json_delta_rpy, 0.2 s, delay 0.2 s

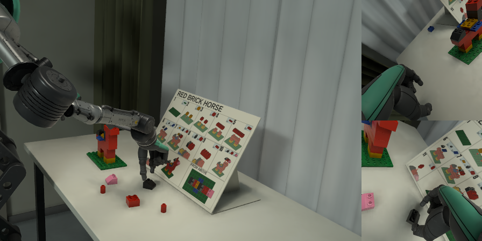R 471 -208 48, 0 1 -100, 77 64 1, 26, tips 15 18 124, 15 75 125, 6 44 74, -10 41 66, -21 39 60. L 351 274 107, 0 0 -100, -98 19 0, 28, tips 15 -17 124, 15 -77 125, 7 -44 74, -10 -40 66, -21 -39 60. Camera -11 -1219 537, 48 83 -27, 87 -49 6

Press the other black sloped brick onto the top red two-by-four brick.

{"right": {"position": {"x": -0.6, "y": 0.3, "z": -8.4}}}
